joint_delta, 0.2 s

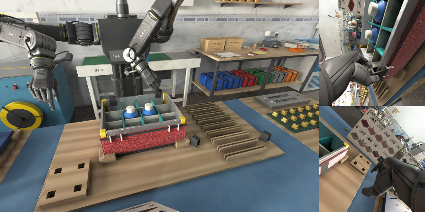R joints 119 74 -120 123 65 -60 56, 493 -296 206, 0 0 -100, 100 0 0, 32, tips 13 8 104, 13 70 105, 5 37 62, -8 34 55, -18 33 50. L joints 128 -2 -133 130 80 -80 110, 379 101 150, -4 60 -80, -100 0 5, 7, tips 14 -26 104, 13 -54 105, 5 -37 53, -8 -36 47, -17 -33 44. Torso joints 729. Base. Camera 1034 -86 482, -82 25 -52, 28 96 1

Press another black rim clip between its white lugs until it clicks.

R500500500501499500501500t499500500i500500500m500500500r500500500l500500500 L495441487467533489487493t501483494i502516495m500500500r500501500l500500500 B500500500
